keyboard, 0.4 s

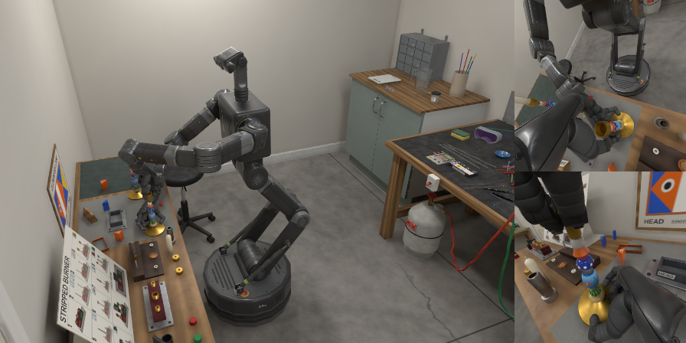R -457 1077 1356, 46 69 -56, -76 -1 -64, 36, tips 15 12 112, 15 83 113, 6 43 74, -10 40 66, -22 39 60. L -454 908 1355, -9 95 -30, -28 -31 -91, 36, tips 15 -21 125, 24 -72 125, 6 -72 125, -10 -42 58, -22 -40 52. Base. Camera 1943, -1 51 86, 100 1 0

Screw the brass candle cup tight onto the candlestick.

R> x1 index -1 -1 1 L> a1 q51 z2 ring 0 1 5 little -1 0 4
